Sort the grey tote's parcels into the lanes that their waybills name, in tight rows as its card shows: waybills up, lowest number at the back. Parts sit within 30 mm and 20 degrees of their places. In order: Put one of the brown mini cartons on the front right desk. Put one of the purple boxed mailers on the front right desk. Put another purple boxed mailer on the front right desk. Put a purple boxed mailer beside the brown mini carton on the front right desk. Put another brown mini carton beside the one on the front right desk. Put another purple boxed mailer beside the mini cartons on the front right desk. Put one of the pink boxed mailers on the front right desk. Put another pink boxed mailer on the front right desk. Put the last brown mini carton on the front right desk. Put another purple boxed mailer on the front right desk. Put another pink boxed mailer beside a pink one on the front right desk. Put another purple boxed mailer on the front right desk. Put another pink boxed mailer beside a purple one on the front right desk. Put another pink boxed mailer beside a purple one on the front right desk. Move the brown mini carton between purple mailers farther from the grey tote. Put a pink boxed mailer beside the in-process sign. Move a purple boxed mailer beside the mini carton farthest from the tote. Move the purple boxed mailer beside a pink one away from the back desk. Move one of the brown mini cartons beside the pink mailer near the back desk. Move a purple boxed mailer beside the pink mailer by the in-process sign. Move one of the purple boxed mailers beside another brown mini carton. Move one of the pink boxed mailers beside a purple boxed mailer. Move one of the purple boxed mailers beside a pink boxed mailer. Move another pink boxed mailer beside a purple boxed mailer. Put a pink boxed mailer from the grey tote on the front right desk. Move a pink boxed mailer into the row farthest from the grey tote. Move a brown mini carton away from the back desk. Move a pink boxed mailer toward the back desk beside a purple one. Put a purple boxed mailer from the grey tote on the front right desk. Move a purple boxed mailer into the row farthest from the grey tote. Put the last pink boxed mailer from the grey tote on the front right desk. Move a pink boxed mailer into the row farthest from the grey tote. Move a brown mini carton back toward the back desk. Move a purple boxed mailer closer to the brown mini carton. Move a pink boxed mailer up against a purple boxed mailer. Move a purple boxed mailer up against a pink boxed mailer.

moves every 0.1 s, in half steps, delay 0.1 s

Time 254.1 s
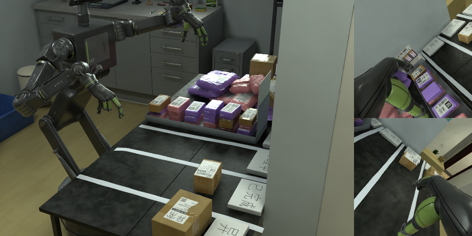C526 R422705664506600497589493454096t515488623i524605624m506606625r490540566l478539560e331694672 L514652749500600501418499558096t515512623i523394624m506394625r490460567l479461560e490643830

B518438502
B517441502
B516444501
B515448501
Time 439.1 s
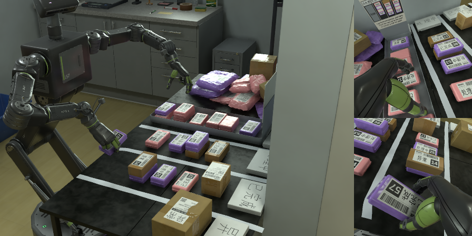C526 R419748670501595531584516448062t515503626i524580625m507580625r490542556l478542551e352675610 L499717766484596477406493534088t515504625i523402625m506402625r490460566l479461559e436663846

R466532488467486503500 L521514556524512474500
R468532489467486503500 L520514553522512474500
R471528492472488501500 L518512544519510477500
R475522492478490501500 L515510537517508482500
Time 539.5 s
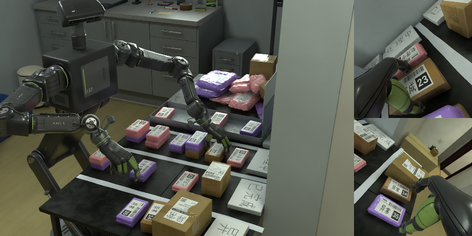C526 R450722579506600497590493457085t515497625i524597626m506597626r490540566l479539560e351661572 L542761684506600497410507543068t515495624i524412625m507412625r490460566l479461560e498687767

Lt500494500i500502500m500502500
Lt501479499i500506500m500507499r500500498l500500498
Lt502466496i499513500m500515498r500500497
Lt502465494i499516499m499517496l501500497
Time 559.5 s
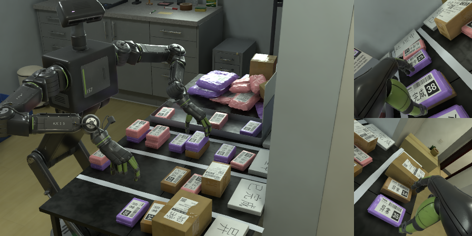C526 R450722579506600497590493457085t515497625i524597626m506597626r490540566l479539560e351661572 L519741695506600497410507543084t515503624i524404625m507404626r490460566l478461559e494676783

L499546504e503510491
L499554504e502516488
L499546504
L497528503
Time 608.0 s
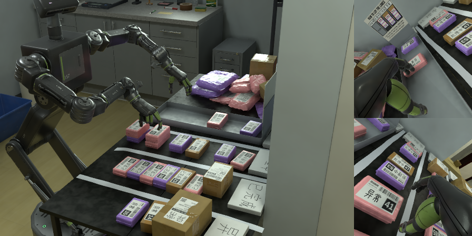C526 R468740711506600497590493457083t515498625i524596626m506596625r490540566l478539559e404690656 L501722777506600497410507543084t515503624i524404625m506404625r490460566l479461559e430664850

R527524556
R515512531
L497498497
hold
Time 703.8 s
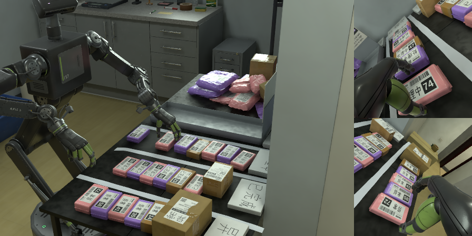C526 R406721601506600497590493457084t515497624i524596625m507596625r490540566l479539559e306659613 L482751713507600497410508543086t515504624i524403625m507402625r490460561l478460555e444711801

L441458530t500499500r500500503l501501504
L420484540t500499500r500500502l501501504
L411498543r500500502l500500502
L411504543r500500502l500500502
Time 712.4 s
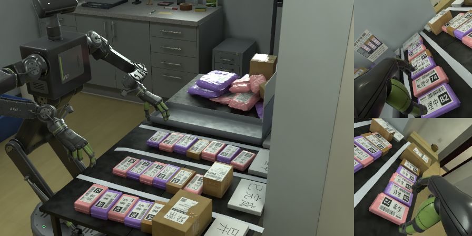C526 R406721601506600497590493457084t515497624i524596625m507596625r490540566l479539559e306659613 L471727718514599493411516542084t515503624i524403625m506403625r490460566l479461560e445707807

L503438499510500520500
L502466501506500513500
hold
L499498504
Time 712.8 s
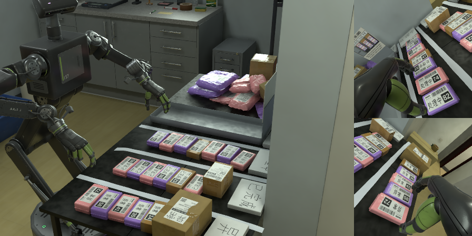C526 R406721602506600497590493457084t515497624i524596625m507596625r490540566l479539559e306659613 L472721717507600497410507543084t515503624i524403625m506403625r490460566l479461560e450703801

hold
L499498502
hold
hold
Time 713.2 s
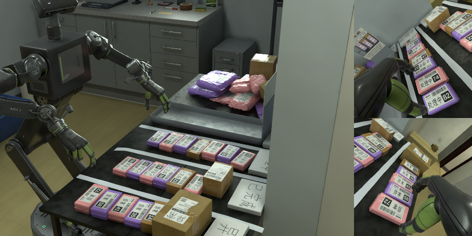C526 R406721602506600497590493457084t515497624i524596625m507596625r490540566l479539559e306659613 L472721717507600497410507543084t515503624i524403625m506403625r490460566l479461560e450703801

hold
hold
hold
hold
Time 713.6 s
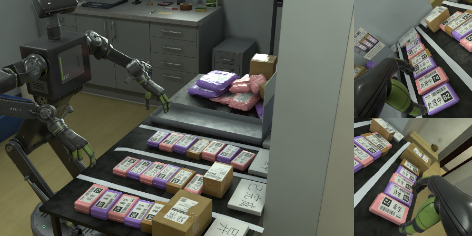C526 R406721602506600497590493457084t515497624i524596625m507596625r490540566l479539559e306659613 L472721717507600497410507543084t515503624i524403625m506403625r490460566l479461560e450703801

hold
hold
hold
hold
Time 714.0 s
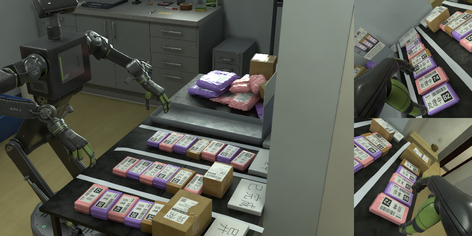C526 R406721602506600497590493457084t515497624i524596625m507596625r490540566l479539559e306659613 L472721717507600497410507543084t515503624i524403625m506403625r490460566l479461560e450703801

done
